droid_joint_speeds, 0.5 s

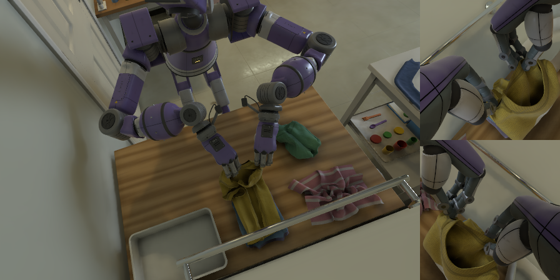R joints 100 39 -67 117 30 -71 57, 592 -45 163, 34 10 -94, 89 28 35, 0, tips 14 48 121, 22 55 125, 3 56 123, -13 52 122. L joints 108 43 -75 112 44 -56 47, 596 45 160, 27 -15 -95, -83 46 -31, 0, tips 15 -48 121, 20 -55 125, 4 -51 124, -13 -49 122. Torso joints 329. Base. Camera 873 -133 872, -50 6 -86, 32 94 -11

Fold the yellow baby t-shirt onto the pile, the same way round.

[0.02, -0.05, 0.04, -0.24, -0.01, 0.21, -0.12, 1.00, 0.000, 0.000, 0.000, 0.000, 0.000, 0.000, 0.000, 0.000, 0.000, 0.000, 0.000, 0.000, -0.01, -0.08, 0.04, -0.22, -0.05, 0.15, -0.08, 1.00, 0.000, 0.000, 0.000, 0.000, 0.000, 0.000, 0.000, 0.000, 0.000, 0.000, 0.000, 0.000, 0.000, 0.000, 0.000, 0.000]
